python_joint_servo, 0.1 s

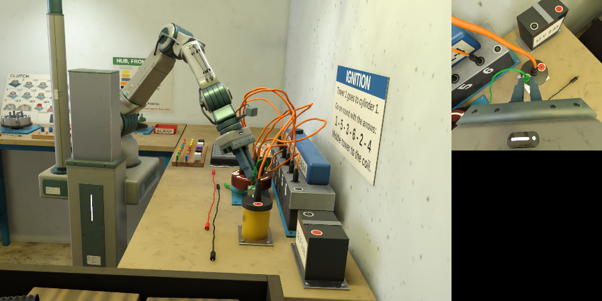R joints 103 35 -40 93 55 37 -54, -349 -508 168, -25 -48 -84, -89 46 0, 11. Torso joints 501. Base. Camera -1422 -523 512, 96 8 -26, 9 -99 4
arm.servo_j([1.806, 0.610, -0.700, 1.629, 0.964, 0.639, -0.946])
arm.gripper.move(0.011)
torso.move(0.501)
base.move(0.000, 0.000, 0.000)

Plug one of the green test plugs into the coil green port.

arm.servo_j([1.760, 0.612, -0.703, 1.686, 1.029, 0.493, -0.889])
arm.gripper.move(0.000)
